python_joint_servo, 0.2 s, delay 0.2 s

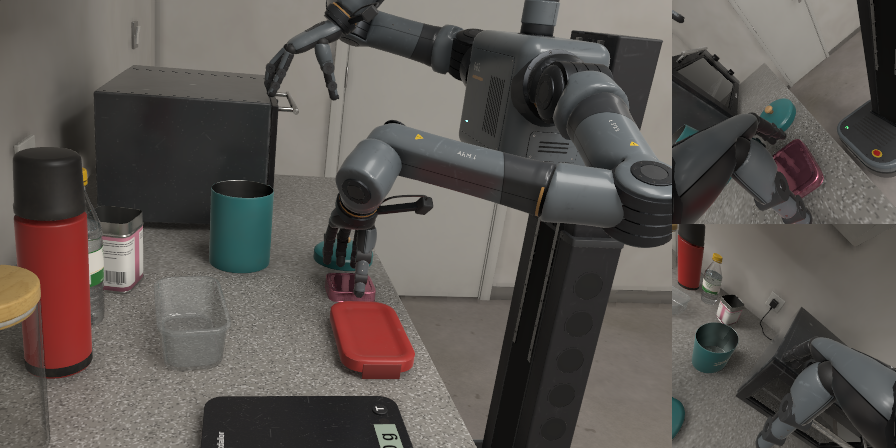R joints 84 55 -51 113 -112 97 -109, 483 -20 283, 0 0 -100, 100 0 0, 96, tips 17 -13 122, 29 106 124, 6 107 125, -18 107 121. L joints -1 71 -7 125 101 -74 -59, 408 263 35, 0 0 -100, 0 100 0, 96, tips 17 13 122, 29 -102 125, 6 -107 125, -18 -107 121. Torso joints 712. Camera 605 1200 450, -16 -93 -33, -99 14 9
right.servo_j([1.472, 0.954, -0.895, 1.971, -1.954, 1.697, -1.906])
right.gripper.move(0.096)
right.move_thumb(0.017, -0.013, 0.122)
right.move_index(0.029, 0.106, 0.124)
right.move_middle(0.006, 0.107, 0.125)
right.move_ring(-0.018, 0.107, 0.121)
left.servo_j([-0.013, 1.243, -0.131, 2.175, 1.759, -1.283, -1.022])
left.gripper.move(0.096)
left.move_thumb(0.017, 0.013, 0.122)
left.move_index(0.029, -0.102, 0.125)
left.move_middle(0.006, -0.107, 0.125)
left.move_ring(-0.018, -0.107, 0.121)
torso.move(0.712)

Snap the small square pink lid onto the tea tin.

left.servo_j([-0.017, 1.225, -0.164, 2.159, 1.728, -1.265, -1.042])
left.move_thumb(0.017, 0.013, 0.121)
left.move_index(0.029, -0.106, 0.124)
